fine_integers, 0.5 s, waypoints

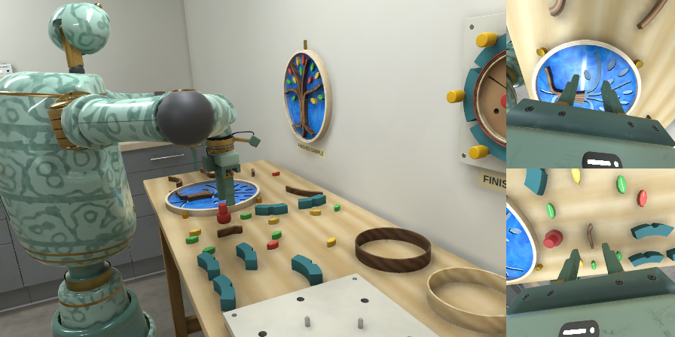R 363 -247 99, 1 -1 -100, 7 -100 1, 42. L 404 134 91, -1 0 -100, 99 -12 -1, 42. Base. Camera 113 -1134 416, 33 91 -26, 93 -36 -8
36286,-24682,9881,31302,1111,82,4188,40365,13424,9052,-23475,-20846,106,4162,0,0,0

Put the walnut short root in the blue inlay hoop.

36283,-24682,9863,31300,1110,74,4188,58806,20847,7049,-26265,-17285,90,4162,-5,-6,-1
